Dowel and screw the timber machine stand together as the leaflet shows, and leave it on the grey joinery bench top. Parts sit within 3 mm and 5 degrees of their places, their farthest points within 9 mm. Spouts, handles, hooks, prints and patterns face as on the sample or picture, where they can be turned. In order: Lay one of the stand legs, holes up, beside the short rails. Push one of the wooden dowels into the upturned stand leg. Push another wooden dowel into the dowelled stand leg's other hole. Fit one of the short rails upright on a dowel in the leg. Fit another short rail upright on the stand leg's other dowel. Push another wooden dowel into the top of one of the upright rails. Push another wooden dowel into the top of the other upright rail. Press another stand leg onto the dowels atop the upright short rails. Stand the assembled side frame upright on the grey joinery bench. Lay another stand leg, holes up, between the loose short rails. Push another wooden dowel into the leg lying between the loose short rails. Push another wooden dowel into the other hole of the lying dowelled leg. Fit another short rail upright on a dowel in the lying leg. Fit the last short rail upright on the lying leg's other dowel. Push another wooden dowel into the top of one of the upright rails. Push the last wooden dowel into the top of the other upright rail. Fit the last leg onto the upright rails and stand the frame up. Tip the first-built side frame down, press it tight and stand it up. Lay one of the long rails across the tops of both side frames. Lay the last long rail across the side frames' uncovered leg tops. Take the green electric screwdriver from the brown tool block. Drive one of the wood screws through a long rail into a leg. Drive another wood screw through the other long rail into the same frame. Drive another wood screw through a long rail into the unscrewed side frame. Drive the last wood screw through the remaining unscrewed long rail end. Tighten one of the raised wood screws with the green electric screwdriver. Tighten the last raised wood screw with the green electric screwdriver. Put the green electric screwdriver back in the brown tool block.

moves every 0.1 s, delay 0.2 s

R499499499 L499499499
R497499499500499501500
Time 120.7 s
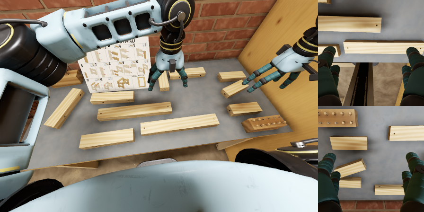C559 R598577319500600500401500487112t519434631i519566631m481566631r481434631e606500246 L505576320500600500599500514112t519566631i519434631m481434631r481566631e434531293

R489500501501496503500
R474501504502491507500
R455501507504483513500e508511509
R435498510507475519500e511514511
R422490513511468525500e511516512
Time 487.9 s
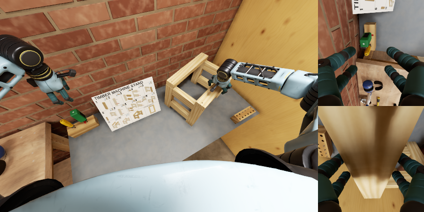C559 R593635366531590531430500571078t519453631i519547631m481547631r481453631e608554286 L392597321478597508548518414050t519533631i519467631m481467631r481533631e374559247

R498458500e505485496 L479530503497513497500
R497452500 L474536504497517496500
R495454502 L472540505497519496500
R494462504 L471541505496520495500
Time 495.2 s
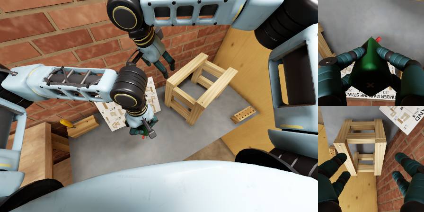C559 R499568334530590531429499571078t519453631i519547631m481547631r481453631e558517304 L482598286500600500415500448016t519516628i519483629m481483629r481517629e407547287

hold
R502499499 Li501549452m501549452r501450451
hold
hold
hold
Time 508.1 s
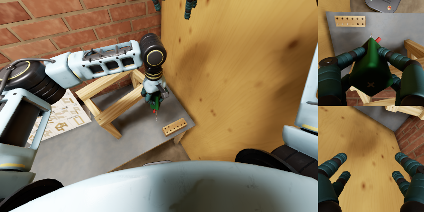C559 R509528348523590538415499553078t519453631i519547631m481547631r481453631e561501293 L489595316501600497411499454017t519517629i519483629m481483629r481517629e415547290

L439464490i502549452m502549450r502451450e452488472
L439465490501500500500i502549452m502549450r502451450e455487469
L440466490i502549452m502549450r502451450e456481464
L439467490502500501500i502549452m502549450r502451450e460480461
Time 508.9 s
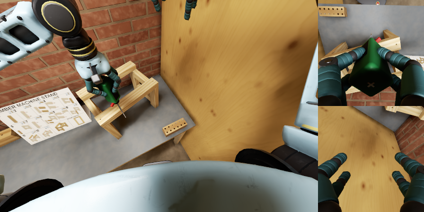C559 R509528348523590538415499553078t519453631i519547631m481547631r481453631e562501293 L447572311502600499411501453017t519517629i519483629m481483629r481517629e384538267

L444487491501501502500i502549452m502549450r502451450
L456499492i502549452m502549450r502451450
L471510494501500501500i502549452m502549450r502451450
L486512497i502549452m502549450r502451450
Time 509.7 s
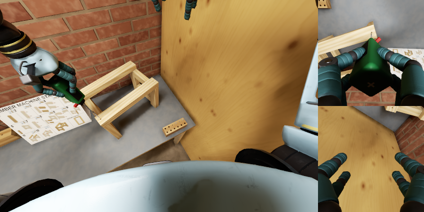C559 R509528348523590538415499553078t519453631i519547631m481547631r481453631e562501293 L420570307501600501411501455017t519517629i519483629m481483629r481517629e375541250

Li502549452m502549450r502451450
Li502549452m502549450r502451450
L502498499i502549452m502549450r502451450
L504498499i502549452m502549450r502451450
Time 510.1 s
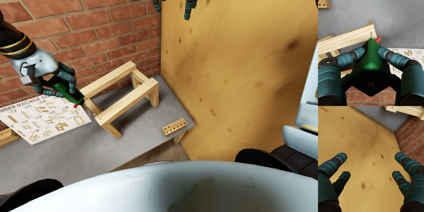C559 R509528348523590538415499553078t519453631i519547631m481547631r481453631e562501293 L420570307501600501411501455017t519517629i519483629m481483629r481517629e375541250

Li502549452m502549450r502451449
Li502549452m502549450r502451449
Li502549452m502549450r502451449
Li502549452m502549450r502451449
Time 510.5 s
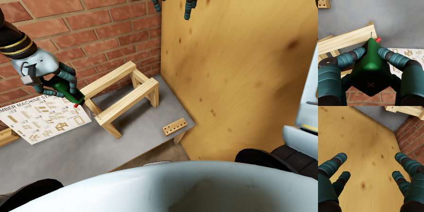C559 R509528348523590538415499553078t519453631i519547631m481547631r481453631e562501293 L420570307501600501411501455017t519517629i519483629m481483629r481517629e375541250

Li502549452m502549450r502451449
L502499498i502549452m502549450r502451449
L502502499i502549452m502549450r502451449
L502505499500500501500i502549452m502549450r502451449
L502506499i502549452m502549450r502451449
L502506498i502549452m502549450r502451449
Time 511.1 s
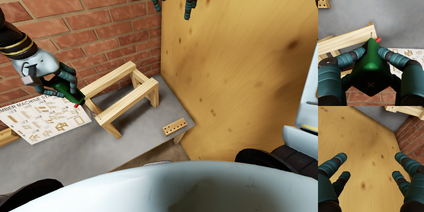C559 R509528348523590538415499553078t519453631i519547631m481547631r481453631e562501293 L420570307501600501411501455017t519517629i519483629m481483629r481517629e375541250

L501505498i502549452m502549450r502451449
L501504498i502549452m502549450r502451449
L501504498i502549452m502549450r502451449
L502504499i502549452m502549450r502451449
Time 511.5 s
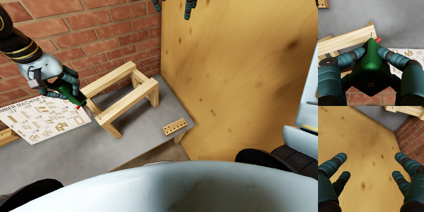C559 R509528348523590538415499553078t519453631i519547631m481547631r481453631e562501293 L420573307500600501411501455017t519517629i519483629m481483629r481517629e375542250

L502504499i502549452m502549450r502451449
L502504499i502549452m502549450r502451449
Li502549452m502549450r502451449
Li502549452m502549450r502451449
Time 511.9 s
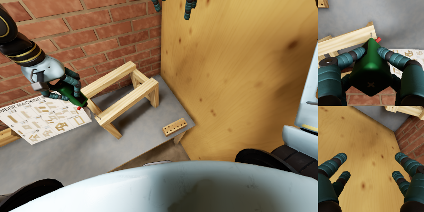C559 R509528348523590538415499553078t519453631i519547631m481547631r481453631e562501293 L420575307500600501411501455017t519517629i519483629m481483629r481517629e375542249

Li502549452m502549450r502451449
Li502549452m502549450r502451449
Li502549452m502549450r502451449
L502500499i502549452m502549450r502451449
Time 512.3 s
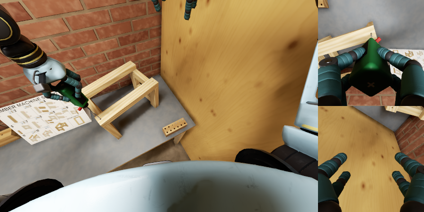C559 R509528348523590538415499553078t519453631i519547631m481547631r481453631e562501293 L420576307500600501411501455017t519517629i519483629m481483629r481517629e374543249

L502506499i502549452m502549450r502451449
L501513498i502549452m502549450r502451449
L501515498i502549452m502549450r502451450
L501512499i502549452m502549450r502451450
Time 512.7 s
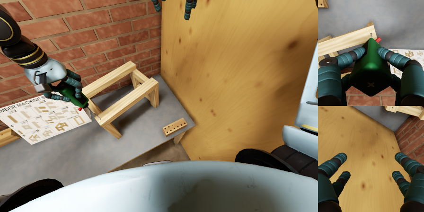C559 R509528348523590538415499553078t519453631i519547631m481547631r481453631e562501293 L421577307500600501411500455017t519517629i519483629m481483629r481517629e374543249

L501506500i502549452m502549450r502451449
L500502500i502549452m502549450r502451449
L498499499i502549452m502549450r502451449
L497499499i502549452m502549450r502451450
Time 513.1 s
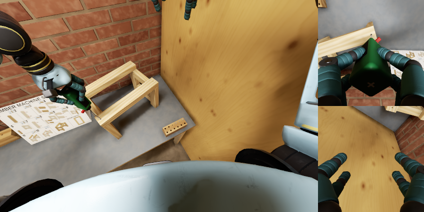C559 R509528348523590538415499553078t519453631i519547631m481547631r481453631e562501293 L420582307500600501411501455017t519517629i519483629m481483629r481517629e374544248

L500498501i502549452m502549450r502451449
L503498503i502549453m502549450r502451450
L502499500i502549453m502549450r502451450
L499499497i502549453m502549450r502451450
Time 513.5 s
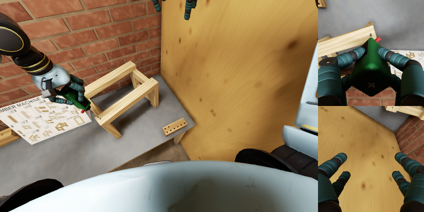C559 R509528348523590538415499553078t519453631i519547631m481547631r481453631e561501293 L419582308500600501411501455017t519517629i519483629m481483629r481517629e374545248

L500498496i502549453m502549450r502451450
L502498498i502549453m502549450r502451450
L504498498i502549453m502549450r502451450
L505498498i502549453m502549450r502451450
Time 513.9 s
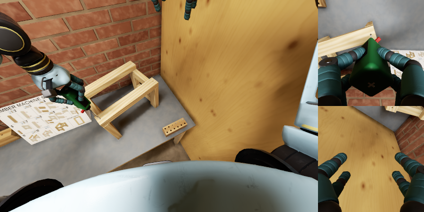C559 R509528348523590538415499553078t519453631i519547631m481547631r481453631e562501293 L419582307500600501411501455017t519517629i519483629m481483629r481517629e374545248

Li502549453m502549450r502451450
L503498498i502549453m502549450r502451450
Li502549453m502549450r502451450
Li502549453m502549450r502451450
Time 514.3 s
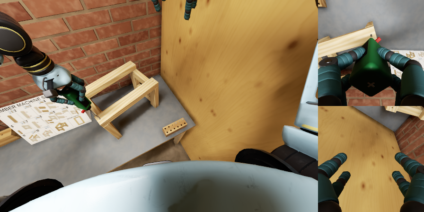C559 R509528348523590538415499553078t519453631i519547631m481547631r481453631e562501293 L420582307500600501411501455017t519517629i519483629m481483629r481517629e374545248

Li502549453m502549450r502451450
Li502549453m502549450r502451450
Li502549453m502549450r502451450
L501498499i502549453m502549450r502451450
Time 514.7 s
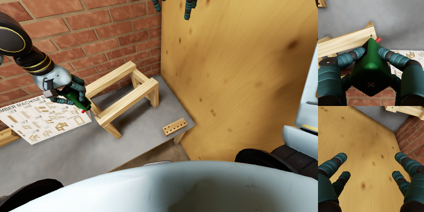C559 R509528348523590538415499553078t519453631i519547631m481547631r481453631e562501293 L420582307500600501411501455017t519517629i519483629m481483629r481517629e374545248

L502498499i502549453m502549450r502451450
L502498498i502549453m502549450r502451450
L502498496i502549453m502549450r502451450
L502499495i502549453m502549450r502451450
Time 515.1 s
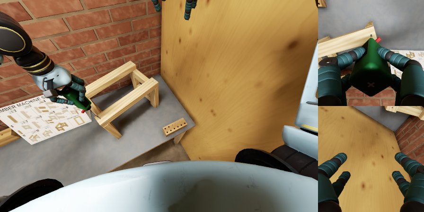C559 R509528348523590538415499553078t519453631i519547631m481547631r481453631e562501293 L420582307500600501411501455017t519517629i519483629m481483629r481517629e374545248

L504499497i502549453m502549450r502451450
L505498500i502549453m502549450r502451450
L503498499499500500500i502549452m502549450r502451449
L500498497i502549452m502549450r502451449
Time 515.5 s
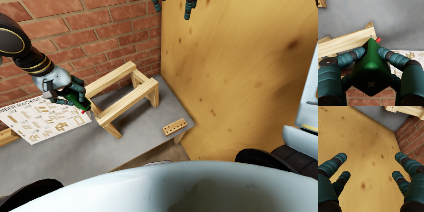C559 R509528348523590538415499553078t519453631i519547631m481547631r481453631e562501293 L421582307500600502411501455017t519517629i519483629m481483629r481517629e374545248

L500498497i502549452m502549450r502451449
L501498499i502549452m502549450r502451449
Li502549452m502549450r502451449
L501498501i502549452m502549450r502451449
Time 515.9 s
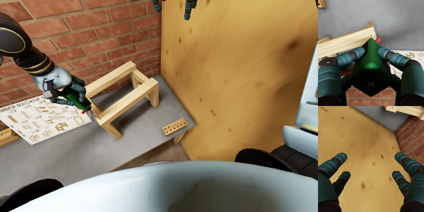C559 R509528348523590538415499553078t519453631i519547631m481547631r481453631e562501293 L420582306500600501411500455017t519517629i519483629m481483629r481517629e374545248

Li502549452m502549450r502451449
Li502549452m502549450r502451449
Li502549452m502549450r502451449
Li502549452m502549450r502451449
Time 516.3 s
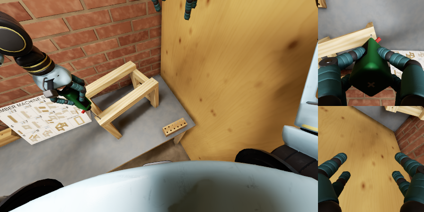C559 R509528348523590538415499553078t519453631i519547631m481547631r481453631e562501293 L420582307500600501411500455017t519517629i519483629m481483629r481517629e374545248

Li502549452m502549450r502451449
Li502549452m502549450r502451449
Li502549452m502549450r502451449
L501499499i502549452m502549450r502451449
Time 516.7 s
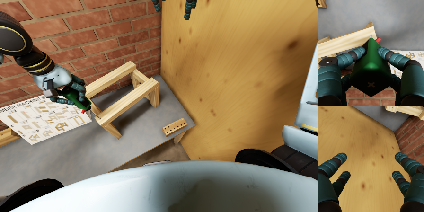C559 R509528348523590538415499553078t519453631i519547631m481547631r481453631e562501293 L420582307500600501411500455017t519517629i519483629m481483629r481517629e374545248

L501502499i502549452m502549450r502451449
L501505499i502549452m502549450r502451449
L502506498i502549452m502549450r502451449
L502506498i502549452m502549450r502451449
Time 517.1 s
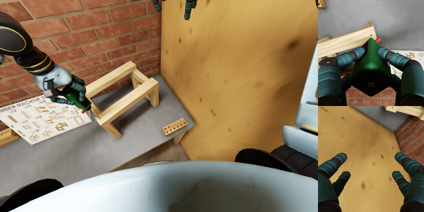C559 R509528348523590538415499553078t519453631i519547631m481547631r481453631e562501293 L420582307500600501411500455017t519517629i519483629m481483629r481517629e374545248

L501506498i502549453m502549450r502451450
Li502549453m502549450r502451449
L500506500i502549452m502549450r502451449
Li502549452m502549450r502451449
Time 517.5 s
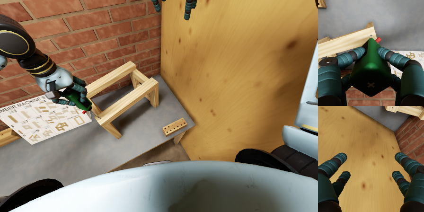C559 R509528348523590538415499553078t519453631i519547631m481547631r481453631e561501294 L420583307500600501411500454017t519517629i519484629m481483629r481517629e373545249

Li502549452m502549450r502451449
Li502549452m502549450r502451449
Li502549452m502549450r502451449
Li502549452m502549450r502451449
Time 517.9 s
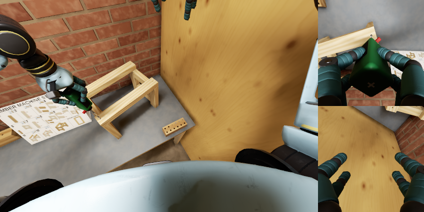C559 R509528349523590538415499553078t519453631i519547631m481547631r481453631e561501294 L420584308500600501411500454017t519517629i519484629m481483629r481517629e373545249

Li502549452m502549450r502451449
Li502549452m502549450r502451449
Li502549452m502549450r502451449
Li502549452m502549450r502451449
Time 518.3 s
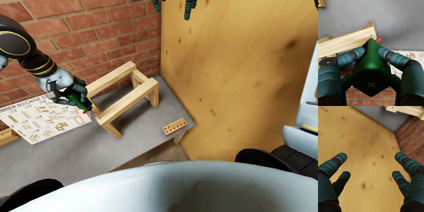C559 R509528349523590538415499553078t519453631i519547631m481547631r481453631e561501294 L420584308500600501411500454017t519517629i519484629m481483629r481517629e374545249

L501506499i502549452m502549450r502451449
Li502549452m502549450r502451449
L501507499i502549452m502549450r502451449
Li502549452m502549450r502451449
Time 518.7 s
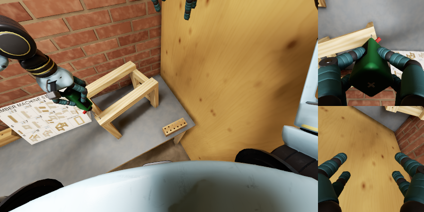C559 R509528349523590538415499553078t519453631i519547631m481547631r481453631e561501294 L420584308500600501411500454017t519517629i519483629m481483629r481517629e374545249

L500507499i502549452m502549450r502451449
Li502549452m502549450r502451449
Li502549452m502549450r502451449
L500507499i502549452m502549450r502451449
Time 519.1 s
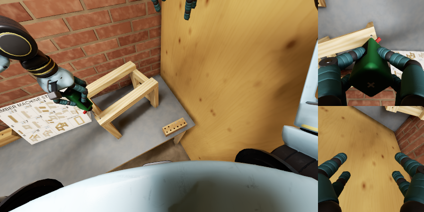C559 R509528349523590538415499553078t519453631i519547631m481547631r481453631e561501294 L420584308500600501411500454017t519517629i519483629m481483629r481517629e373545249

Li502549452m502549450r502451449
Li502549452m502549450r502451449
L500507499i502549452m502549450r502451449
Li502549452m502549450r502451449
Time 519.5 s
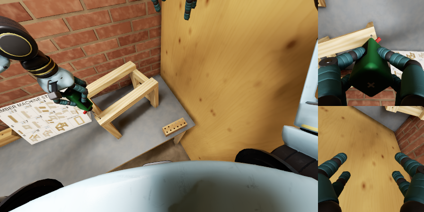C559 R509528349523590538415499553078t519453631i519547631m481547631r481453631e561501294 L420585308500600501411500454017t519517629i519483629m481483629r481517629e373546249

L500507499i502549452m502549450r502451449
Li502549452m502549450r502451449e500498498
L500507499i502549452m502549450r502451449
Li502549452m502549450r502451449
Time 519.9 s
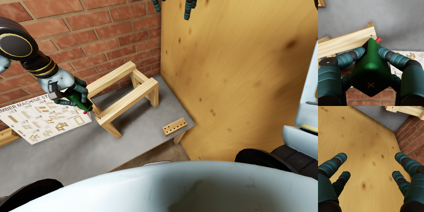C559 R509528349523590538415499553078t519453631i519547631m481547631r481453631e561501294 L420585308500600501411500454017t519517629i519483629m481483629r481517629e373545249

L500507499t499464474i500549453m500549453r500450453
L500507499
hold
L500507498
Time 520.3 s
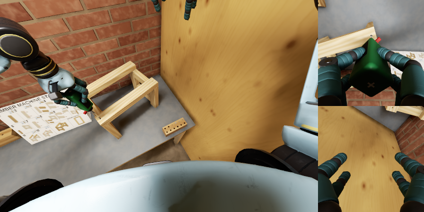C559 R509528349523590538415499553078t519453631i519547631m481547631r481453631e561501294 L420585308500600501411500454016t519516629i519483629m481483629r481517629e373545249

L500507498
hold
L500507499
L500507499
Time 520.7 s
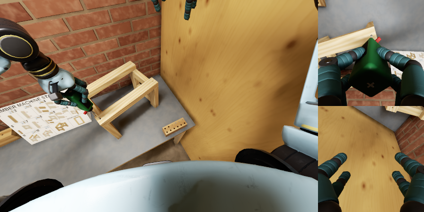C559 R509528349523590538415499553078t519453631i519547631m481547631r481453631e561501294 L420585308500600502411501454016t520516628i519483629m481483629r481517629e373545248

L500508499
hold
hold
hold
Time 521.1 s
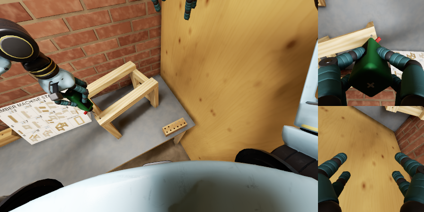C559 R509528349523590538415499553078t519453631i519547631m481547631r481453631e561501294 L420586308500600502411501454016t520516628i519483629m481483629r481517629e373545248

L500508498
hold
hold
L500508499
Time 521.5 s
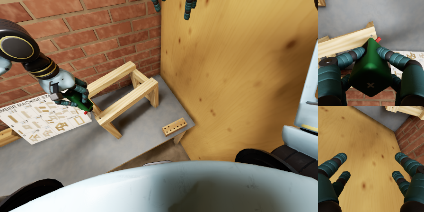C559 R509528349523590538415499553078t519453631i519547631m481547631r481453631e561501294 L420586308500600502411501454016t520516628i519483629m481483629r481517629e373545248

L500508499
L500508499
hold
hold
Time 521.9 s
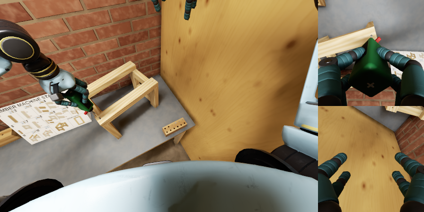C559 R509528349523590538415499553078t519453631i519547631m481547631r481453631e561501294 L420586308500600502411501454016t520516628i519483629m481483629r481517629e373545248

hold
hold
hold
hold
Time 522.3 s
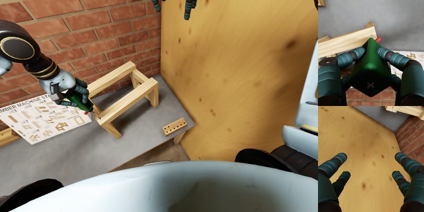C559 R509528349523590538415499553078t519453631i519547631m481547631r481453631e561501294 L420586308500600502411501453016t520516628i519483629m481483629r481517629e373545248

hold
L500507498
L500508498
hold
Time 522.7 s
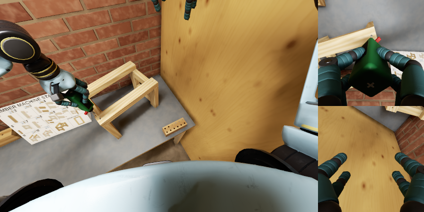C559 R509528349523590538415499553078t519453631i519547631m481547631r481453631e561501294 L420586308500600502411501453016t520516628i519483629m481483629r481517629e373545248

hold
L500508499
hold
L500508499
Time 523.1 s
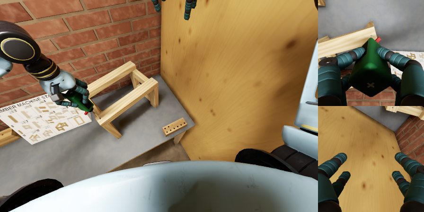C559 R509528349523590538415499553078t519453631i519547631m481547631r481453631e561501294 L420586308500600502411501453016t520516628i519483629m481483629r481517629e373545248

hold
L500508499
L500509499
hold
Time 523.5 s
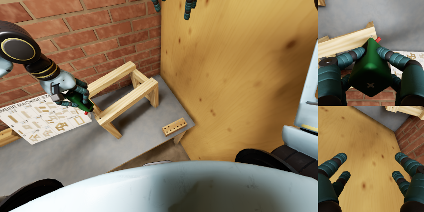C559 R509528349523590538415499553078t519453631i519547631m481547631r481453631e561501294 L420587308500600502412501453016t520516628i519483629m481483629r481517629e373545248

hold
hold
L500509499
hold
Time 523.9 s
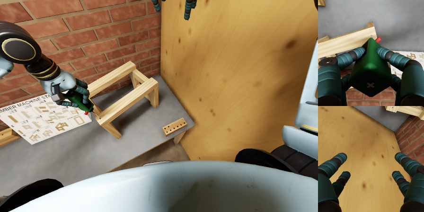C559 R509528349523590538415499553078t519453631i519547631m481547631r481453631e561501294 L420587308500600502412501453016t520516628i519483629m481483629r481517629e373545248

hold
L500509498
hold
hold
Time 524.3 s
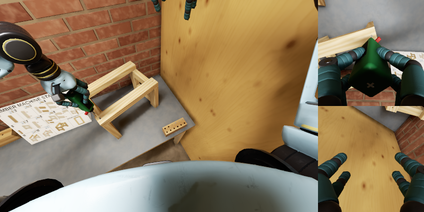C559 R509528349523590538415499553078t519453631i519547631m481547631r481453631e561501294 L420587308500600502412501453016t520516628i519483629m481483629r481517629e373545248

L499509499
hold
L500510499
hold
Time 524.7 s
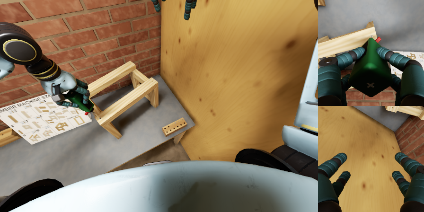C559 R509528349523590538415499553078t519453631i519547631m481547631r481453631e561501294 L420587308500600502412501453016t520516628i519483629m481483629r481517629e373545248

hold
hold
L499510499
hold
